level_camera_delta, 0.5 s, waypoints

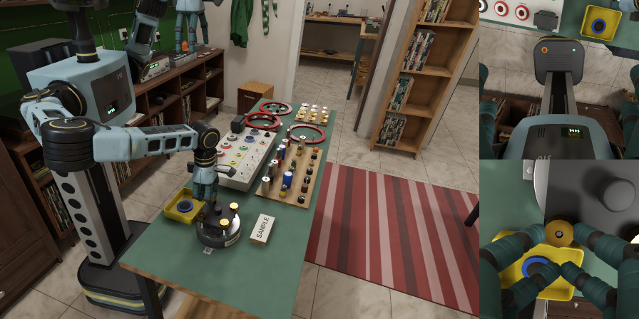R -86 578 645, 0 100 0, -22 0 -98, 19, tips 18 -17 131, 19 18 131, -19 8 128, -19 -6 128. L -130 170 852, 0 100 0, -19 0 -98, 112, tips 19 66 131, 19 -66 131, -19 -66 131, -19 66 131. Base. Camera 680, 2 56 83, 100 -3 0

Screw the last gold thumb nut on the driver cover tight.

R518500515500656499485t501507497i500490497m500502500r500499500 L500500500500500500500 B500500500
